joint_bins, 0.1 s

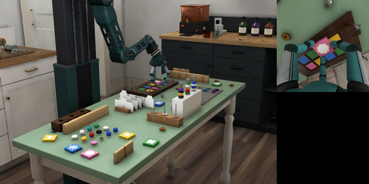R joints -95 18 86 -36 -88 -122, 122 420 68, 1 -8 -100, -85 -52 3, 53, tips 0 -36 152, 28 16 151, -31 18 152. Torso joints 768. Base. Camera 1330 -1225 644, -61 74 -30, 77 63 -2

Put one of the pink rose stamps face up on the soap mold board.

125 129 123 128 131 130 66 128 128 128 128 128 128 127 128 129 128 128 128 128
